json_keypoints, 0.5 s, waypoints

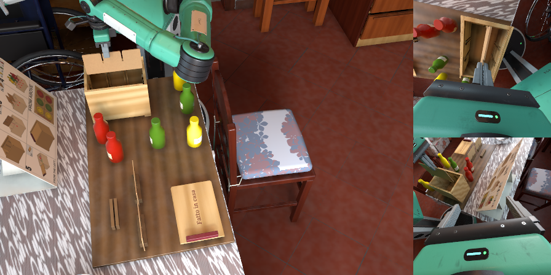R 426 -343 378, 35 68 -64, 88 -48 -2, 110. L 349 32 281, 0 0 -100, -86 -50 0, 2. Base. Camera 1305 710 1281, -58 -19 -79, -33 94 2
{"right": {"points": [383.8, -424.0, 455.0, 369.1, -311.8, 378.8, 483.5, -373.6, 376.6]}, "left": {"points": [349.0, 32.0, 401.3, 339.5, 26.3, 281.3, 358.2, 37.3, 281.3]}, "base": [0.0, 0.0, 0.000]}

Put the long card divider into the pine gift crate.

{"right": {"points": [384.4, -424.3, 454.6, 369.7, -312.1, 378.3, 484.1, -373.9, 376.2]}, "left": {"points": [348.3, 35.4, 390.7, 339.5, 30.2, 270.7, 356.8, 40.3, 270.7]}}
